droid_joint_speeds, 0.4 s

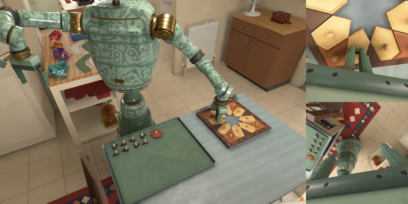R joints 117 50 -106 105 -109 108 -161, 424 -249 1201, 1 0 -100, 0 -100 0, 110. L joints -37 27 42 100 74 -101 -72, 98 565 838, -1 1 -100, 95 30 -1, 10. Torso joints 437. Base. Camera 998 463 1670, -74 -23 -63, -26 96 -5

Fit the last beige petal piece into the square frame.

[0.00, 0.00, 0.00, 0.00, 0.00, 0.00, 0.00, 0.00, 0.01, 0.00, 0.00, -0.02, 0.01, 0.01, -0.01, 0.78, 0.000, 0.000, 0.000, 0.000]
